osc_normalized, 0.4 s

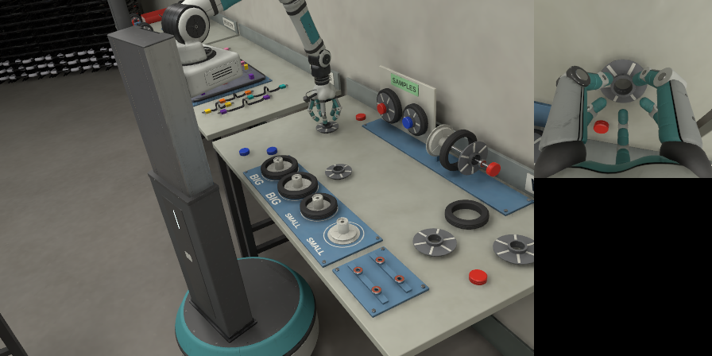R 590 7 59, -1 0 -100, 76 65 -1, 58, tips 0 -38 146, 35 -11 146, 21 30 146, -22 30 146, -35 -11 146. Base. Camera -636 -1384 957, 46 72 -53, 77 -61 -17

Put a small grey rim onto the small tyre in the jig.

[0.007, 0.002, -0.047, 0.000, 0.000, 0.000, 0.25, 0.000, 0.000, 0.000, 0.000, 0.000, 0.000, 0.000, 0.000, 0.000, 0.000, 0.000, 0.000, 0.000, 0.000, 0.000, 0.000, 0.000, 0.000]
